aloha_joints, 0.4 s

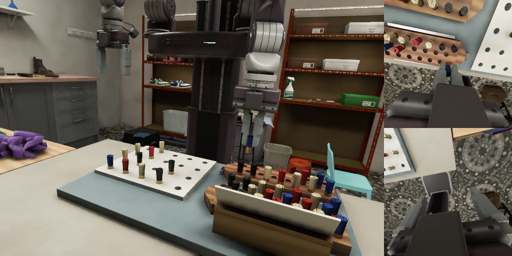R joints 3 23 22 130 0 5 -3, 318 -201 248, 0 0 -100, 0 -100 0, 94. L joints 17 40 47 83 4 10 -20, 394 285 117, 1 -1 -100, 1 -100 1, 13. Torso joints 901. Base. Camera 915 362 270, -88 -39 -25, -42 91 6
[0.288, 0.698, 0.813, 1.452, 0.074, 0.175, -0.351, 0.14, 0.049, 0.404, 0.377, 2.276, 0.003, 0.085, -0.052, 1.00, 0.901, 0.000, 0.000, 0.000]

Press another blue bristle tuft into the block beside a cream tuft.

[0.493, 0.825, 0.739, 1.310, 0.022, 0.261, -0.504, 0.00, 0.049, 0.404, 0.377, 2.275, -0.002, 0.086, -0.047, 1.00, 0.901, 0.000, 0.000, 0.000]
